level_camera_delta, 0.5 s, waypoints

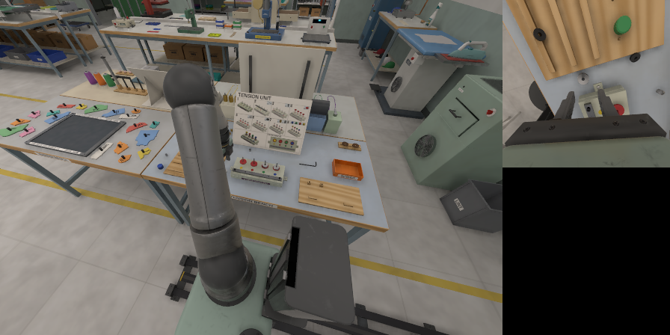R -132 655 587, 0 100 0, 44 0 90, 44. Base. Camera 736, 0 77 64, 100 0 0

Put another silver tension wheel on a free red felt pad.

R485525500500491500500
